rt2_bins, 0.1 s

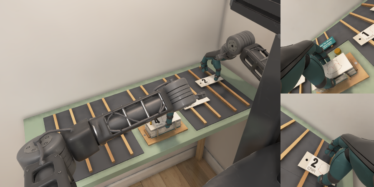R 698 -325 872, 2 0 -100, 99 11 2, 61, tips 15 9 124, 24 85 126, 6 85 125, -10 41 66. L 512 -27 876, 2 1 -100, -99 -13 -2, 48, tips 14 -15 125, 24 -78 126, 7 -78 126, -10 -40 64. Base. Camera -22 193 1469, 75 -20 -63, -31 -95 -6

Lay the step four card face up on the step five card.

0 128 128 128 128 128 128 91 128 128 128 128 128 128 128 128 128 128 128 128 128 128 128 128 128 128 137 128 128 128 128 128 128 128 128 128 128 128 128 128 128 128
